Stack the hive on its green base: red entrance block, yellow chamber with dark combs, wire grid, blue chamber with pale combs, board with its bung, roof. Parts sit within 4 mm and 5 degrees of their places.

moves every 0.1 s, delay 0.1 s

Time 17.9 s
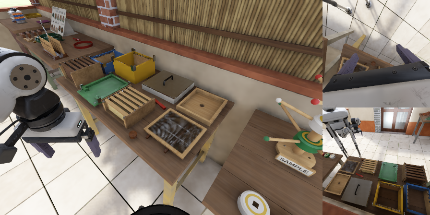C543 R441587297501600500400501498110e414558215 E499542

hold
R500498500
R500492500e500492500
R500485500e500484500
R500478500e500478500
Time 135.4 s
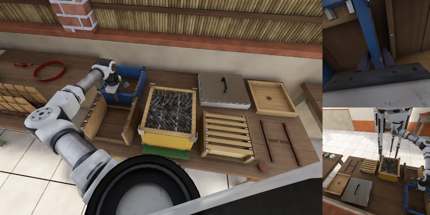C555 R434669384500600500483500401035e419591297 E485554

R500501500
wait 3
R500500500500499500464
hold
R500500500500500500500
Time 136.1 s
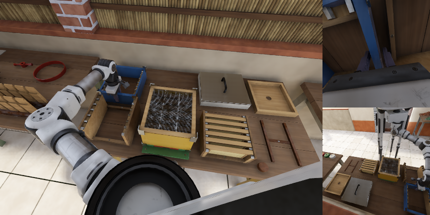C555 R434670384500600500484500401035e419592297 E485554

hold
hold
hold
hold
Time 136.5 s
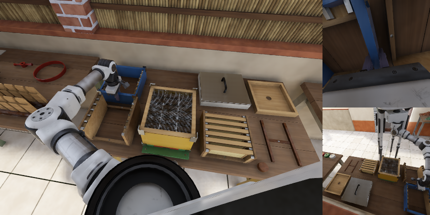C555 R434670384500600500483500401016e419592297 E485554

hold
R500496500
R500489500
R500476500
R500461502
R500446502
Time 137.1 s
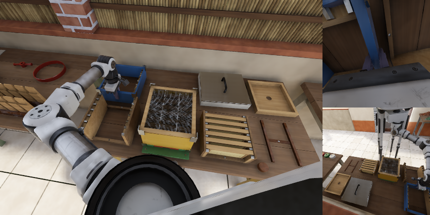C555 R434664383500600497484497401016e419589297 E485555

R500440501
R500439500
R500440500
R500440501
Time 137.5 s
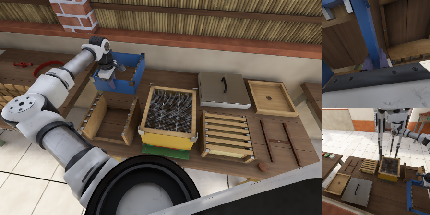C555 R434641384500600498484498401016e417578296 E485554

R500441501
R500446500
R501456500
R501469501
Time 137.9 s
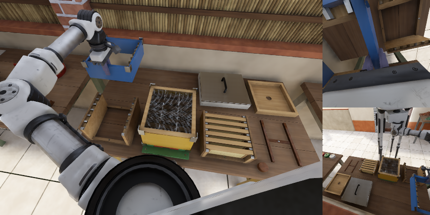C555 R434616384500600498484498401016e418564296 E485554

R500483501
R499492501
hold
hold
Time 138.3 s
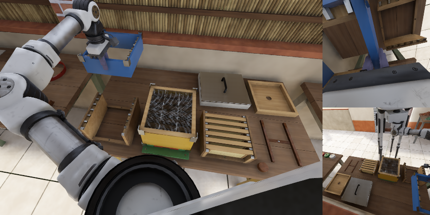C555 R434612384500600498484498401016e419562296 E485554

R501498500503500500500
R501498500504500500500
hold
R500498501504500499500
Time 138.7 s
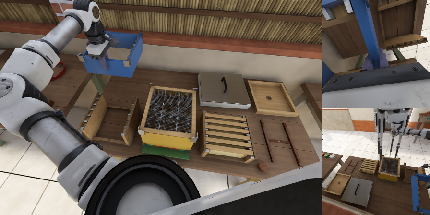C555 R434612384499600499484499401016e418562295 E485554

R500498501
hold
B499499500
B497496500
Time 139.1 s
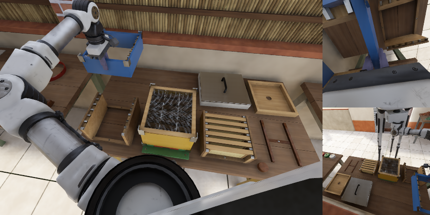C555 R434612384500600500484500401016e418562295 E485554

B495491500
B492486500
B489481499
B486477499
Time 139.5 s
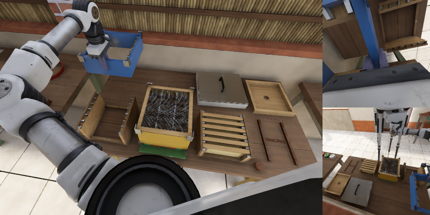C555 R434612384500600500484500401016e417562295 E485555

B483473499
B481469500
B479466500
B477463499
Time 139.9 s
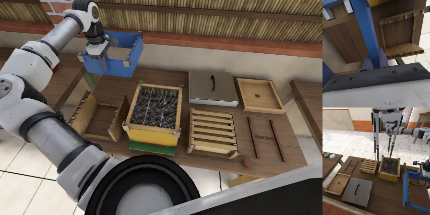C555 R434612384500600500484500401016e418562295 E485554

B475461499
B474458499
B473456499
B472455499
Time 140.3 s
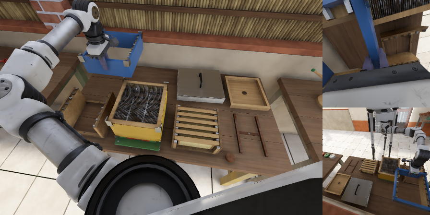C555 R434612384500600500484500401016e418562295 E485554

B472455499
B472455499
B472455499
B473456499
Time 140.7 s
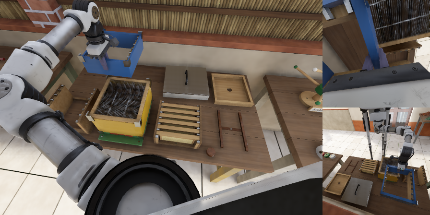C555 R434612384500600500484500401016e418562295 E485554

B474457499
B475459499
B476461499
B478464499
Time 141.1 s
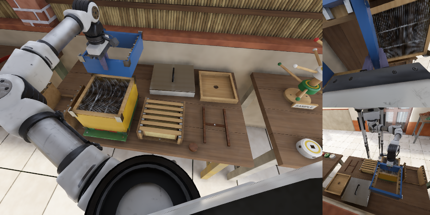C555 R434612384500600500484500401016e418562295 E485554

B480468499
B482472499
B485475500
B488479500
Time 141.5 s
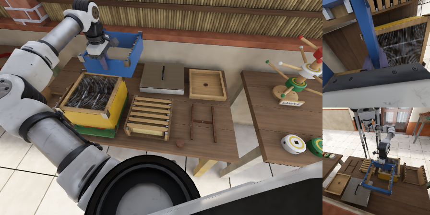C555 R434612384500600500484500401016e418562295 E485554

B490484500
B493489499
B496494500
hold
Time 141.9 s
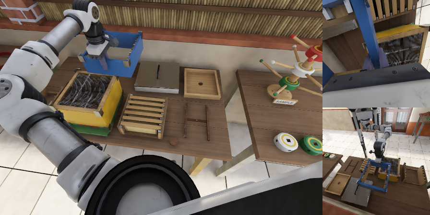C555 R434612384500600500484500401016e418562295 E485554

hold
hold
hold
hold
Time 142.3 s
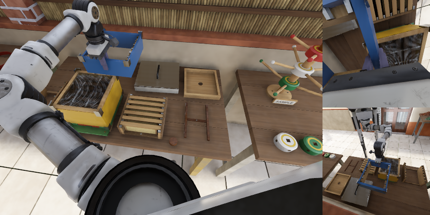C555 R434612384500600500484500401016e418562295 E485554

R496497494
R491497487
R483496475
R478496467
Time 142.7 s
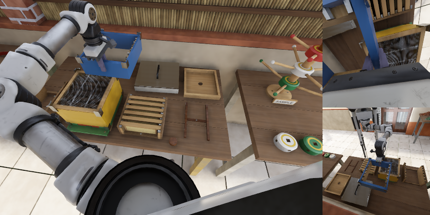C555 R432612380500600500484500401016e416562292 E485554

R473496460502499499500
R472496458502498499500
R472497457
R472497458
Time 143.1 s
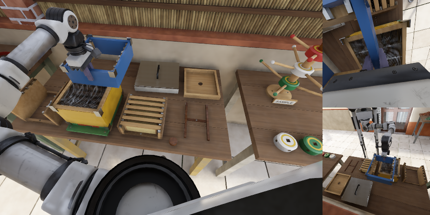C555 R419612361500600500485500401016e407562271 E485554

R475496462
R479496469
R486497480
R492498489
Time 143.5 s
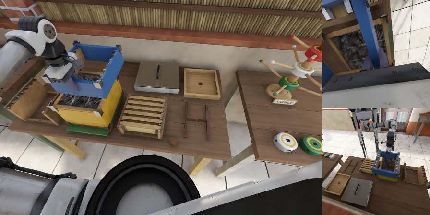C555 R410611348500600500485500401016e404562258 E485554

R497498496
hold
hold
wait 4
R500497501
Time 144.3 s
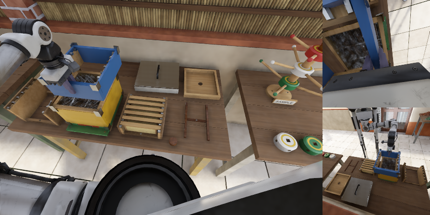C555 R409611347500600500485500401016e404562257 E485554

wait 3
R494499495502499500500
R487502489501499501500
R481506483500499502500
R481509483500499503500
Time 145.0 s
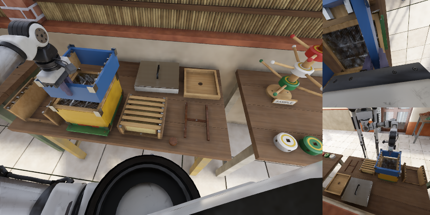C555 R406612344499600498486498401016e404562255 E485554

R487509489
R496507497502500501500
R501504500
R503502501
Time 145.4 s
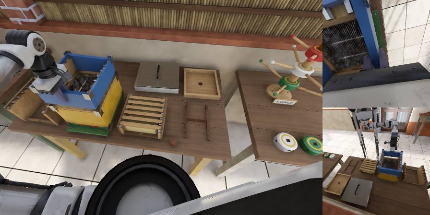C555 R401617340496600496487496401016e403563252 E485554

R501501502
R499502504
R499504503503501500500
R500505502505500500500
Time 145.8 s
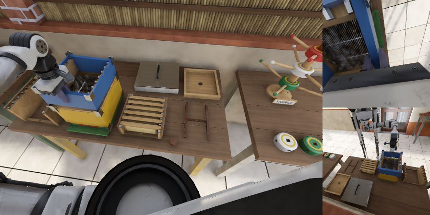C555 R401619341496600497486496401016e403564252 E485554

R502504501
R503501501503498499500
R503501501503498497500
R501502501503499496500
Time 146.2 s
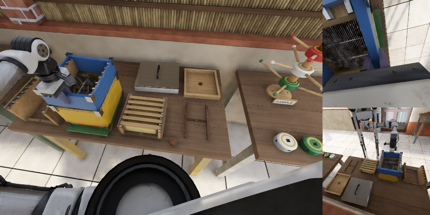C555 R402620341496600499487498401016e403565251 E485554

R500503500504500496500
R499503500
R500503500504500499500
R500503500503500499500
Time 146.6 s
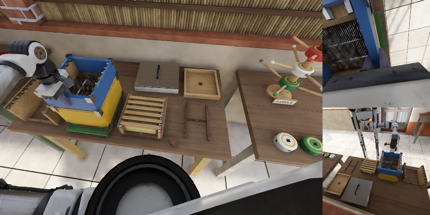C555 R402622340500600500487500401016e403568249 E485554

hold
hold
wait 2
R500501501500500500514
hold
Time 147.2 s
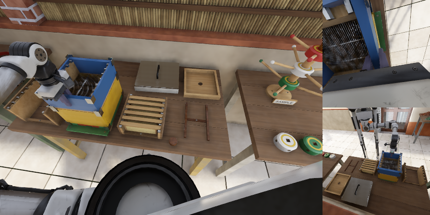C555 R402623340500600500487500401016e402568250 E485555

R500501500
hold
hold
hold
